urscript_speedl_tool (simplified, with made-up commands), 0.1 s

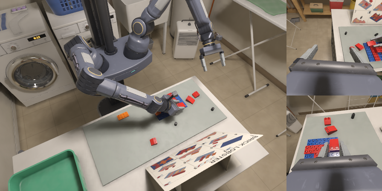R 187 854 547, 69 62 37, 47 0 -88, 38. L 394 745 739, 25 64 -72, -94 0 -33, 110. Base. Camera 1748, -2 81 59, 100 2 0

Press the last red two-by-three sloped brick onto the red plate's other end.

right: speedl(in_tool([0.057, -0.003, -0.029, -0.10, 0.00, 0.09]), a=5)
right: rq_move(150)
left: speedl(in_tool([0.000, 0.000, 0.000, 0.00, 0.00, 0.00]), a=5)
left: rq_move(0)
set_base([0.000, 0.000, 0.00])
